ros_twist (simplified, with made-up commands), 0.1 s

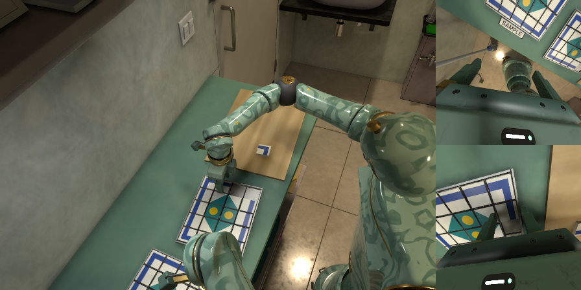R 558 -167 888, 0 0 -100, -15 -99 0, 52. L 477 250 1087, 1 0 -100, 1 -100 0, 110. Base. Camera 391 454 1801, 17 -64 -75, -98 -18 -8

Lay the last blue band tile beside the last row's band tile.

right_twist: {linear: {x: -0.026, y: -0.141, z: 0.064}, angular: {x: 0.00, y: -0.01, z: 0.18}}
right_gripper: {position: 0.052}
left_twist: {linear: {x: 0.000, y: 0.000, z: 0.000}, angular: {x: 0.00, y: 0.00, z: 0.00}}
left_gripper: {position: 0.110}
cmd_vel: {linear: {x: 0.000, y: 0.000}, angular: {z: 0.00}}
